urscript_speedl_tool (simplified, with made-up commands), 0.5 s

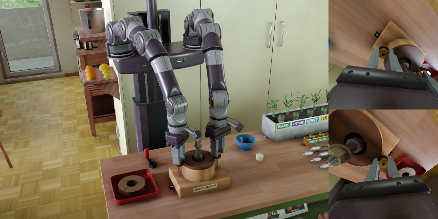R 22 677 1037, 0 100 0, -50 0 -87, 25. L 177 677 1080, 0 100 1, -76 0 -65, 25. Base. Camera 807, -2 41 91, 100 5 0

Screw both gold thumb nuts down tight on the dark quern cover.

right: speedl(in_tool([0.000, 0.000, 0.000, 0.00, 0.00, 0.69]), a=5)
right: rq_move(210)
left: speedl(in_tool([0.000, 0.002, 0.000, 0.00, 0.00, 0.68]), a=5)
left: rq_move(210)
set_base([0.000, 0.000, 0.000])
